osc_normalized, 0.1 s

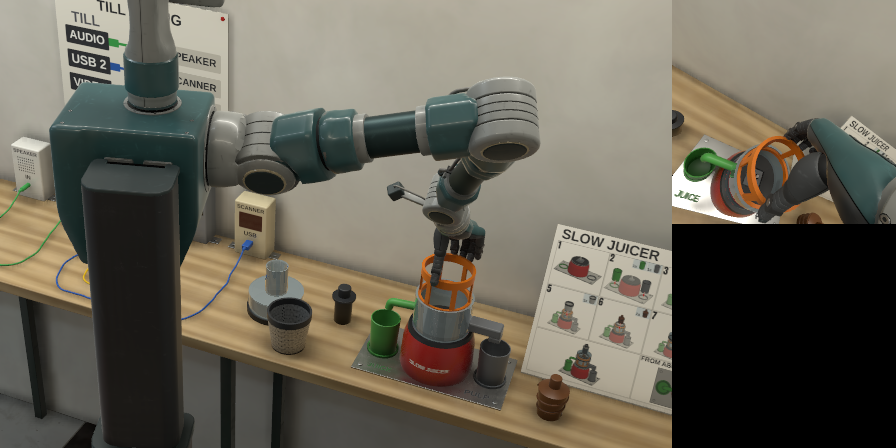R 316 -483 995, -2 2 -100, 90 -43 -2, 94, tips 15 -10 124, 20 99 125, 4 100 125, -13 97 121, -28 93 108. Base. Camera -1188 -296 1989, 85 1 -52, 5 -100 6

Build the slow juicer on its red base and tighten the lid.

[-0.004, 0.000, -0.014, 0.000, 0.000, 0.000, -0.66, 0.000, 0.000, 0.000, 0.000, 0.000, 0.000, 0.000, 0.000, 0.000, 0.000, 0.000, 0.000, 0.000, 0.000, 0.000, 0.000, 0.000, 0.000]
